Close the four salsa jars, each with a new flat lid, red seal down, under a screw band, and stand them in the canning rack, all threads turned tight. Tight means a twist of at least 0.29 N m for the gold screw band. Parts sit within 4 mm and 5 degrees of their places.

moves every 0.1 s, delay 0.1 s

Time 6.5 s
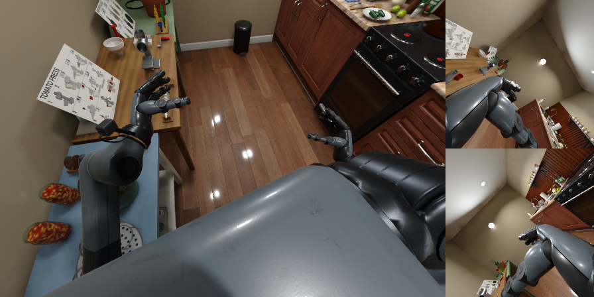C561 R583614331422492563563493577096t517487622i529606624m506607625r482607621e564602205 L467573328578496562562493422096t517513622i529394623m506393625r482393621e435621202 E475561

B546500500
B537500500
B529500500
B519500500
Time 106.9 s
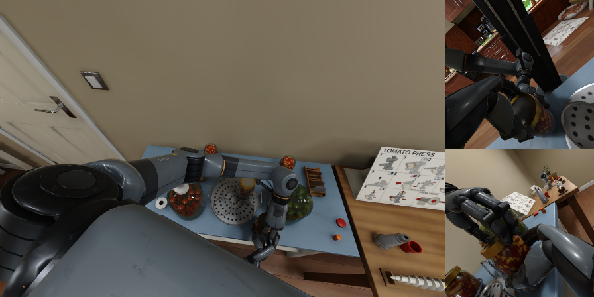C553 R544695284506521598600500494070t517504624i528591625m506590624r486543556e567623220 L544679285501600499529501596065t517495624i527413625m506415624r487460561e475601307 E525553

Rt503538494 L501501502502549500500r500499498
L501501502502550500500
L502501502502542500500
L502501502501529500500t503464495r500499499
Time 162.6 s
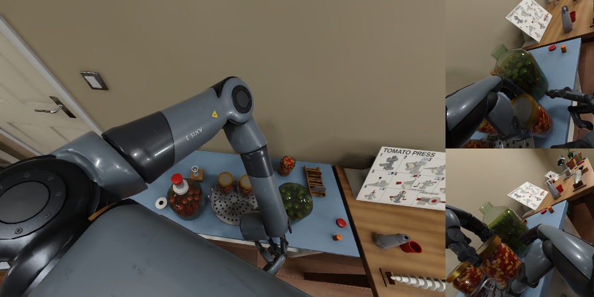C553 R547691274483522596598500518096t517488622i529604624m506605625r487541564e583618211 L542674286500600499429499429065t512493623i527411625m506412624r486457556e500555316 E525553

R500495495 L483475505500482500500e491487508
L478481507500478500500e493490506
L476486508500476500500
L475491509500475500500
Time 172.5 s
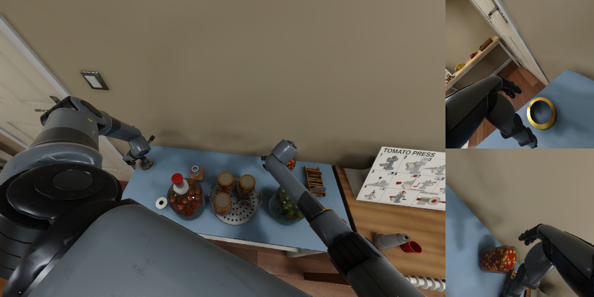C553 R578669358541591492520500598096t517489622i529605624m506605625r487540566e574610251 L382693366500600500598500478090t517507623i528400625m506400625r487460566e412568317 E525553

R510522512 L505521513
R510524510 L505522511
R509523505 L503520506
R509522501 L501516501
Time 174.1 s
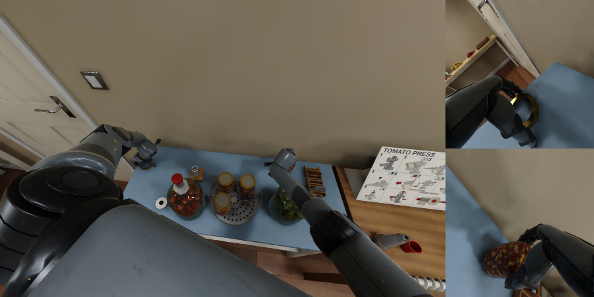C553 R586687362541591492520500598073t517501624i528591625m506591625r487540566e564604262 L384706371500600500598500478090t517507623i528400625m506400625r487460566e421587314 E525553

Rt500513500i500500501m500498500
Rt501529498i500493501m500493499r500500498
Rt502541494i499483500m500485497r500500497
Rt502540493i499482499m500479496r500500497
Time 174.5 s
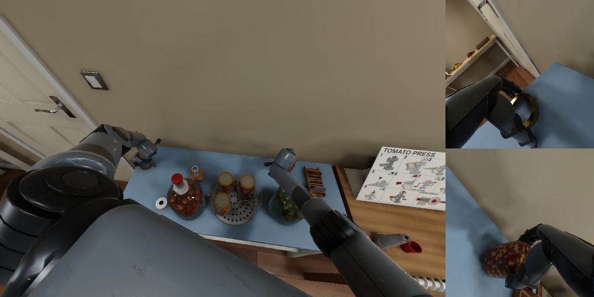C553 R586688362541591491520500598070t517505624i528592625m506592625r487540565e564604262 L384706371500600500598500478090t517507623i528400625m506400625r487460566e421587314 E525553

R500497501t502538494i499481500r500500497
R500491501m500478496r500500497
R499482501r500500497
R498475499r500500497
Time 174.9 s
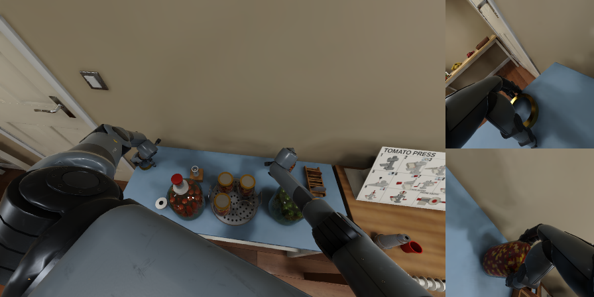C553 R586686361541591491520500598069t517505624i528592625m506591625r487540561e565605260 L384706371500600500598500478090t517507623i528400625m506400625r487460566e421587313 E525553

R496471497500499500500
R489466493500496500500r500501498
R481464489500494500500
R473465482500492499500e516510476
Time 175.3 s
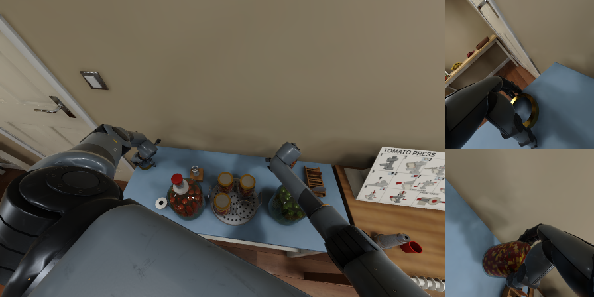C553 R581671359541591494515500599069t517505624i528592625m506591625r487541558e574609251 L384706371500600500598500478090t517507623i528400625m506400625r487460566e421587314 E525553

R467467477500491499500m500479497r500501499e513510476
R463471473500491500500e508510476
R463474472500491500500e505510477
R463477470499492500500r500501499e503509479
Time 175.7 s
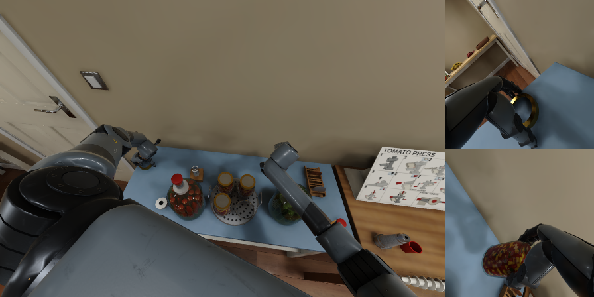C553 R569661350542591499503499600069t517505624i528592625m506591625r487542557e578613242 L384706371500600500598500478090t517507623i528400625m506400625r487460566e421588314 E525553

R463479468499492500500
R464482465500491500500
R466484463500491500500
R466487460499490500500
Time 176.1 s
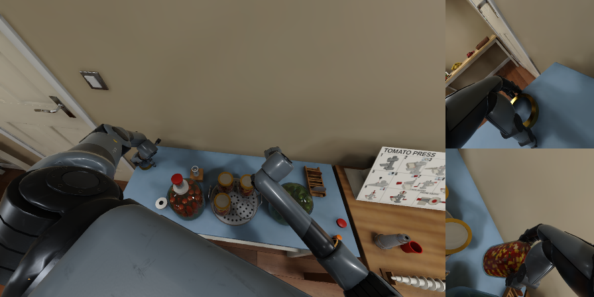C553 R552652334542591506487500599069t517505624i528592625m506591625r486543556e579617229 L384706371500600500598500478090t517507623i528400625m506400625r487460566e421587314 E525553

R469491459499490500500
R472495455500490500500e506502470
R476499454500490500500e510500468
R481504452499489500500e513497464
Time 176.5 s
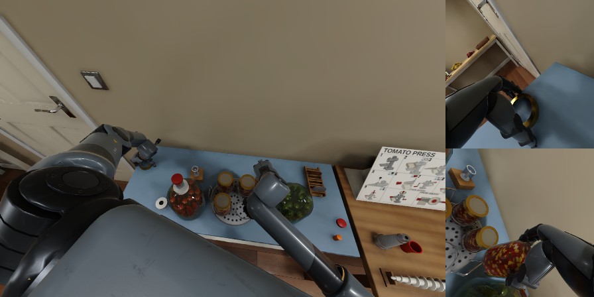C553 R541650317541590511474500597069t517505624i528592625m506591625r486543556e581619220 L384706371500600500598500478090t517507623i528400625m506400625r487460566e421587314 E525553

R487510451499488500500
R494516452500487500500
R501522453500486501500
R507528459500485501500
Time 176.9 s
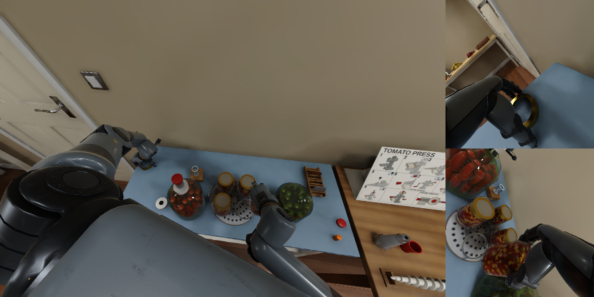C553 R537656297538590519456500590069t517505624i528592625m506591625r486543556e588616202 L384706371500600500598500478090t517507623i528400625m506400625r487460566e421588314 E525553

R510534466499484500500
R510540476499486500500t503538494
R508542485500488500500e510490493
R505536492500492500500e503497499
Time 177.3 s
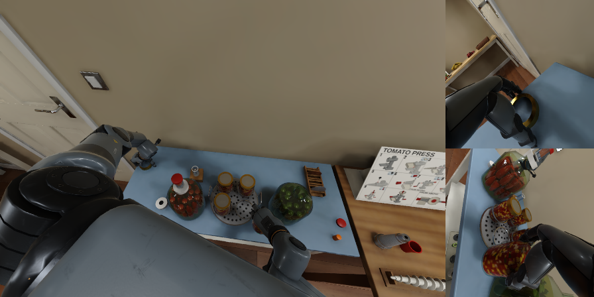C553 R541672285533591526438500578069t517505624i528592625m506591625r486543556e597606189 L384706371500600500598500478090t517507623i528400625m506400625r487460566e421588314 E525553

R502526497500496500500
R500519498500498501500
R499514498
R499512499
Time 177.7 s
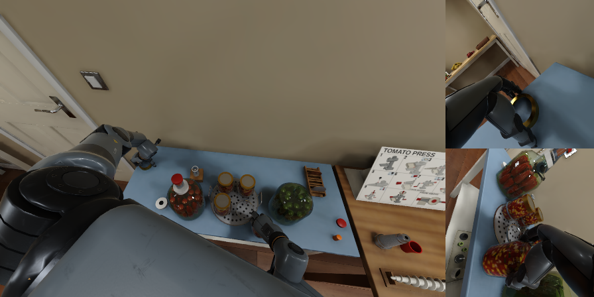C553 R542684283531591528433500574069t517505624i528592625m506591625r486543556e596606188 L384706371500600500598500478090t517507623i528400625m506400625r487460566e421588314 E525553

R499510500
R500505500
hold
R500500499
hold
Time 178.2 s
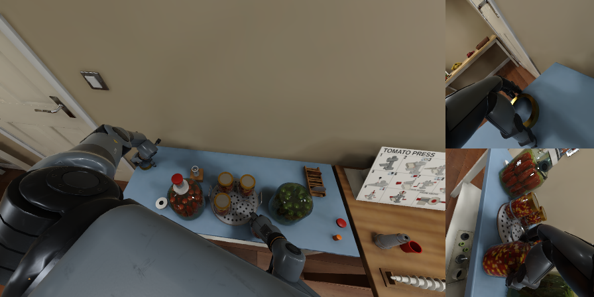C553 R542688283531591528433500574069t517505624i528592625m506591625r486543556e594608189 L384706371500600500598500478090t517507623i528400625m506400625r487460566e421588314 E525553

R500498499
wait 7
Rt503536495i499483500m500480497
R500501500t501518499i499492500m500490499
R500502500t500499500i500501500m500500501
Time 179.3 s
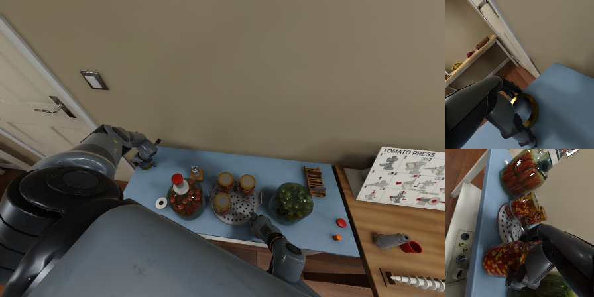C553 R541688283531591528433500574069t517505624i528592625m506591625r486543556e594608189 L384706371500600500598500478090t517507623i528400625m506400625r487460566e421588314 E525553

Rm500501500
Rt500499500i500502500m500502500
Rt500499500i500502500m500502499
R500499499t500498500i500503500m500503500
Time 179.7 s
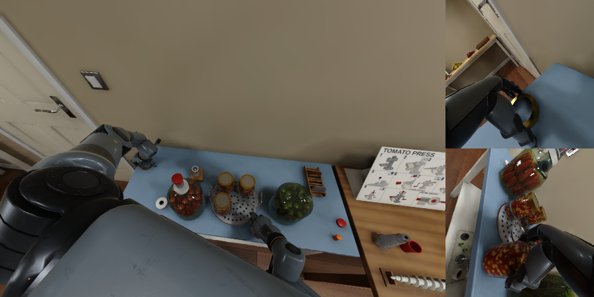C553 R542688283531591529433500574074t516502624i528594625m506593625r486543556e594608189 L384706371500600500598500478090t517507623i528400625m506400625r487460566e421588314 E525553

R497490497t500490500i501508500m500508500r500499504
R494480494t501487499i501510499m500511500r500498506
R492472492m500508500r500498507
R491469492r500499505
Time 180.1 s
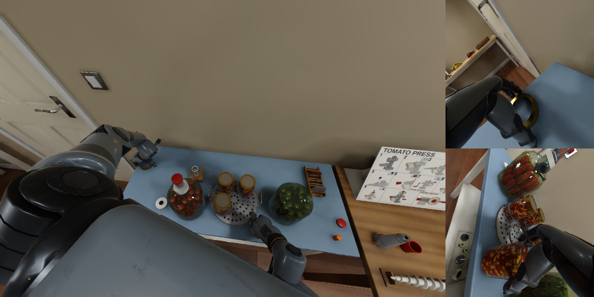C553 R540684282531591529433500574093t516493623i529603625m506601625r487541560e595607187 L384706371500600500598500478090t517507623i528400625m506400625r487460566e421588314 E525553

R492473493t500499500i500499500r500500504
R494479494i500499500
R496488497i500501500
hold
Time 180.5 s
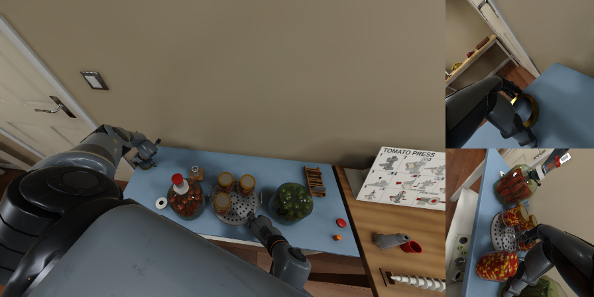C553 R537672279531591529433500574096t517488622i529601625m506605625r487541566e597604185 L384706371500600500598500478090t517507623i528400625m506400625r487460566e421588314 E525553

hold
hold
hold
R508491500501501499500t500505501i500498500m500498500
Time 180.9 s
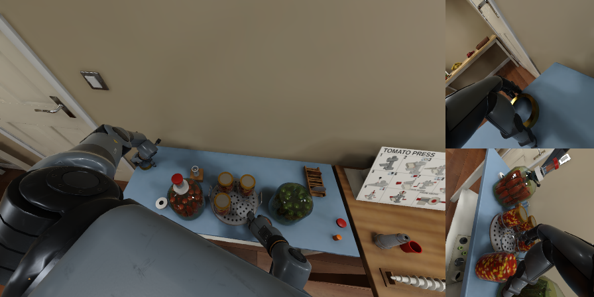C553 R536671279531591528433500574096t517489622i529603625m506605625r487541566e597604185 L384706371500600500598500478090t517507623i528400625m506400625r487460566e421588314 E525553

R517480500503503498500t500510501i499493500m500492500
R525471501508505496500t500513501i499490500m500489500
R531465503514506494500i499492499m500488500e507479478
R535462508518509494500i499491499m500488500e503481476
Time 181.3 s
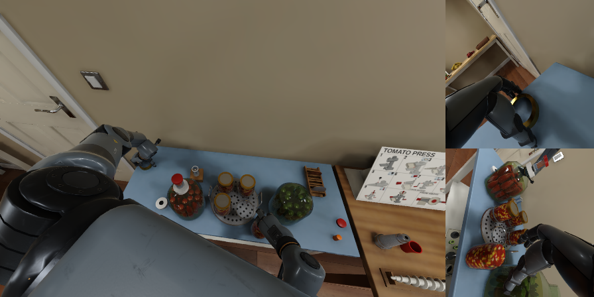C553 R545661279536586534437496577078t517499624i528593625m506596625r487541566e600599181 L384706371500600500598500478090t517507623i528400625m506400625r487460566e421588314 E525553

R537462512519513495500i499490500m500488500e497487478
R539464517517516499500t499503498i499488500m500488500
R541467522515517503500t499509499i499488500m500488500
R543472526511518507500t500511500i499488500m500488500
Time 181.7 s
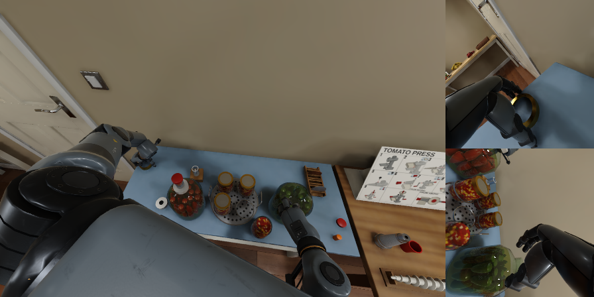C553 R562644286548575547453477585058t517505624i527580625m506580625r487541566e600592172 L384706371500600500598500478090t517507623i528400625m506400625r487460566e421587314 E525553

R545477529508519511500t500512500i499488500m500488500
R548485532504519514500t500511500i499488500m500488500e504507516
R549495533499518517500t500510500i499494500m500494500e510507524
R546506533495515518500t500510500i500496500m500496500e513505529
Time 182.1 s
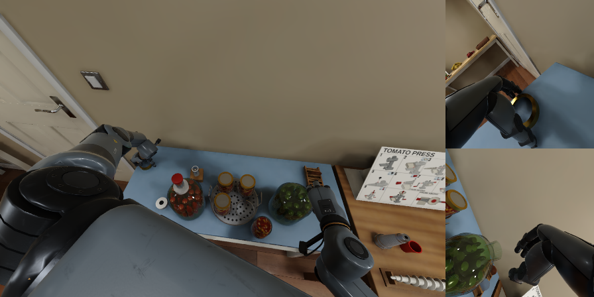C553 R583636299546579540484463592028t517520624i525565625m506565625r487541566e601594175 L384706371500600500598500478090t517507623i528400625m506400625r487460566e421588314 E525553

R543516532493512518500t500505500e515503532
R540525530490509518500t501507498i500494498m500494498r500500499
R537533528488506517500t500502500i500499500m500499500r500500501
R535539527488504515500t500501500m500500499
